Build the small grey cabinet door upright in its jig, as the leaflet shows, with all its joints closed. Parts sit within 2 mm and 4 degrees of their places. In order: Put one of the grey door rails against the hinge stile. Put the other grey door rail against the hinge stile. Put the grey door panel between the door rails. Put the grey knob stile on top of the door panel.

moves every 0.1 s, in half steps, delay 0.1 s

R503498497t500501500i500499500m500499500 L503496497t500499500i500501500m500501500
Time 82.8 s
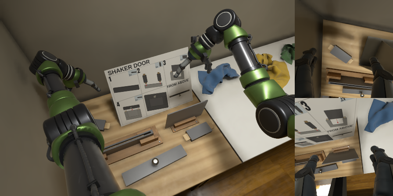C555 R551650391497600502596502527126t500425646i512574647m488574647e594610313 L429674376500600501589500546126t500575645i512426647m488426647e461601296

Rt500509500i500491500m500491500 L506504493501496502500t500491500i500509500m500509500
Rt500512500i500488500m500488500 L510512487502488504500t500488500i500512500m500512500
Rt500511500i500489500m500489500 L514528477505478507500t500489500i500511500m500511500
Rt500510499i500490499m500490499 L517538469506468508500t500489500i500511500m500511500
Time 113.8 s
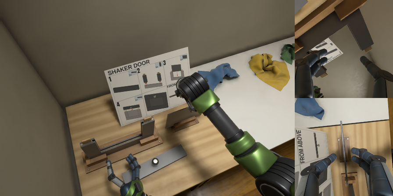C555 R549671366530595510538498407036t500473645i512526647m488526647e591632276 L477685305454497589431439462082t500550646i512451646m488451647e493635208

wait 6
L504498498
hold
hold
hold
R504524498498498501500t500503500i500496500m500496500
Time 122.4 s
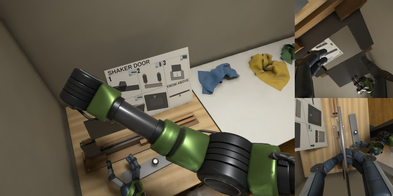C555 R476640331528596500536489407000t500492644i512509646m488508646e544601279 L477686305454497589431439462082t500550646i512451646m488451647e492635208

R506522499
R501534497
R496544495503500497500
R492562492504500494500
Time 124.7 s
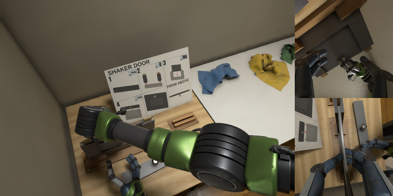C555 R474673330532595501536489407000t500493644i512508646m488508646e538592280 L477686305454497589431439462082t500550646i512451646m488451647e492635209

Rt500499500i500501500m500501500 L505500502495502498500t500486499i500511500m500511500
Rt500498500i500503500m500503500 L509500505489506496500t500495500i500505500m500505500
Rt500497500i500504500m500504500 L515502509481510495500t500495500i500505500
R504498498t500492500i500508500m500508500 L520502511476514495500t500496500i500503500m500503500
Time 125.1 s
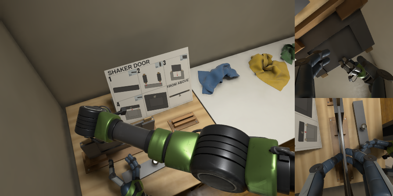C555 R474673330532595501536489407004t500490645i512511646m488511647e539594280 L477686306455499589430439464063t500540645i512460646m488459647e492634208

R504492498t500482500i500516500m500516500 L527504512472516495500t500483497i500512499m500512499
R504488498t500476501i500523500m500522500 L530504513469516494500t500499500i500502500m500503500
R504486498t500478501i500521500m500521500 L534504514466516493500
R504484498 L536502513465516493500
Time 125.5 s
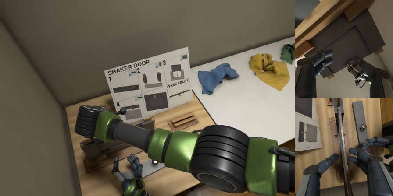C555 R474673330532595501536489407032t500475645i512524647m488524647e539594280 L481687308462514591425437479046t500530644i512467646m488467646e489632202

R504464498501502502500 L537502510463516496500
R510440502499504507500 L536502508463516496500
R528428520499512518500 L537500506463516496500
R554432540501520528500 L537500504463514496500
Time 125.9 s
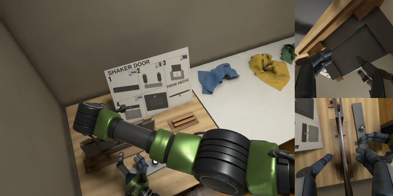C555 R474668331531595501535490407059t500461646i512538646m488538647e541598279 L486688310471535589422437499057t500538646i512463646m488464647e485630198

R583442560504524535500 L538500503464514498500
R600450570508526538500 L537500506464514498500
R609458571512524538500 L537500504463514496500
R610464568515524539500 L534500503463512496500
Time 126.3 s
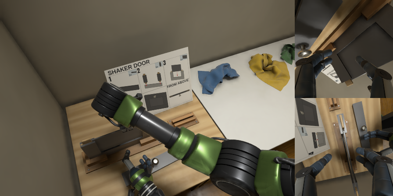C555 R484658339513599500525497403060t500461646i512538646m488538647e556613280 L492689311479553582422440518058t500538646i512463646m488463647e482628196

R609470560517522540500 L533500501463512496500
R606474555517522540500 L533500501464512498500
R606478548519520540500 L533500501464512498500
R603482543519520540500 L532500504463512496500
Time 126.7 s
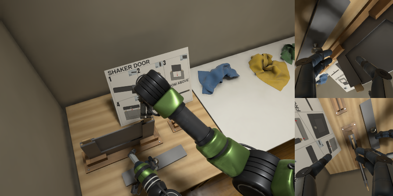C555 R501652350490599509511510401060t500461646i512538646m488538647e574625277 L498690312485570570422448536058t500538646i512463646m488463647e483628195

R605486536519518540500 L531500502463512496500
R602488530519518540500 L529500503462512497500
R602490524519518540500 L529502501462512497500
R601492518521518539500 L528502503462510497500
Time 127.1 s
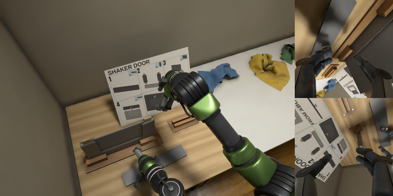C555 R517650357470593521497521402060t500461646i512538646m488538647e590633271 L503691312491583554424459551058t500538646i512463646m488463647e485630197

R601494511522518541500 L527504502462510497500
R599496508522518541500 L527504502462510499500
R596498505520518541500 L524506501462510497500
R594500501520518541500 L522506501463510496500
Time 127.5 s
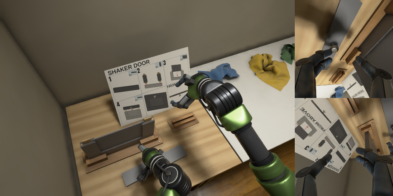C555 R534648360452580536481530407060t500461646i512538646m488538647e605638258 L507692312495593535427472563058t500538646i512463646m488463647e490632202

R592502497520516541500 L519508503463510496500
R589504494520516541500 L516508502466510497500
R584504492520516541500 L513508501471508497500
R579504492520518541500 L508506499475506498500
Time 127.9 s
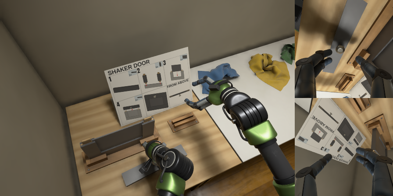C555 R549648361439563549465533413060t500461646i512538646m488538647e615639244 L511693312498599515431488571058t500538646i512463646m488463647e494635210

R566504491518516538500 L504506500482504499500
R549504492516514532500 L502506499488504498500
R529502492513510525500 L502504499491502499500
R515500496509506516500 L499504498493502499500
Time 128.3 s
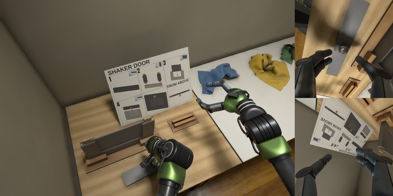C555 R560649360432543560449532420060t500461646i512538646m488538647e618637232 L512694312500600503433497574058t500538646i512463646m488463647e497637215

hold
hold
R501500497
hold
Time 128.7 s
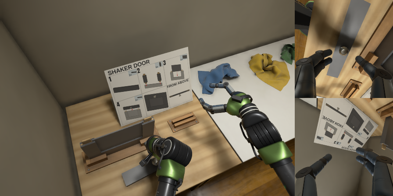C555 R562649360431536563445532423060t500461646i512538646m488538647e619637230 L512695312500600500434500575058t500538646i512463646m488463647e498637216

hold
hold
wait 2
R499498498501500502500
hold
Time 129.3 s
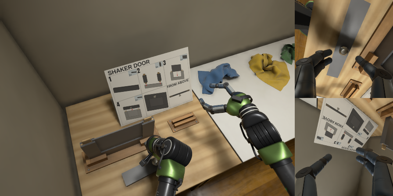C555 R562649360431536563445532423060t500461646i512538646m488538647e619637229 L512695312500600500434500575058t500538646i512463646m488463647e498637216

R497498499
hold
hold
hold
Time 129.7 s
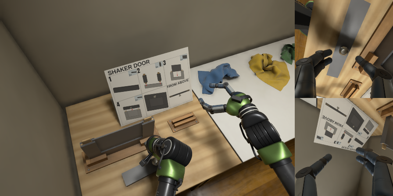C555 R562649360431535563445531423060t500461646i512538646m488538647e619637230 L512695312500600500434500575058t500538646i512463646m488463647e498637216

L499526498t500496500i500504500m500504500
L499552498t500495500i500505500m500505500
L499568498t500495500m500505500
L499564498t500495500i500505500m500505500
L499550498t500495500i500505500m500505500
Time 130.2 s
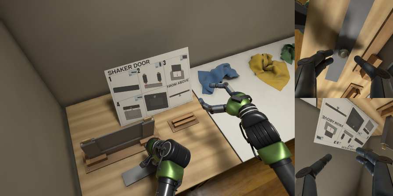C555 R561649360431535563445531423060t500461646i512538646m488538647e619637230 L512702312500600500434500575050t500534646i512467646m488467647e498637217

L499534498t500495500i500505500m500505500
Lt500495500i500505500m500506500
Lt500495500i500505500m500505500
L500502496t500495500i500505500m500505500
